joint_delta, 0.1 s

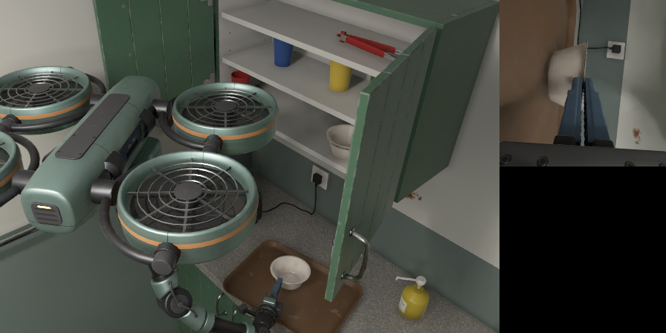R joints -40 -30 88 51 140 -64 -35, 260 -390 70, 98 -16 -9, 9 -1 100, 3. Torso joints 779. Camera -838 -437 1320, 81 12 -57, 16 -99 2

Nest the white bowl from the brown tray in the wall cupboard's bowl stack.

R593486442620463535579497
